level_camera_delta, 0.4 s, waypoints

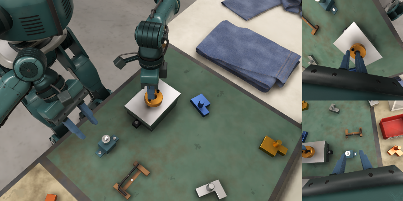R -125 593 289, 50 81 -30, -52 0 -85, 40. L 47 625 430, 9 99 -14, 9 13 99, 17. Base. Camera 746, 6 84 54, 100 -7 0

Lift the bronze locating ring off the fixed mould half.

R500500500 L502501503501594478500
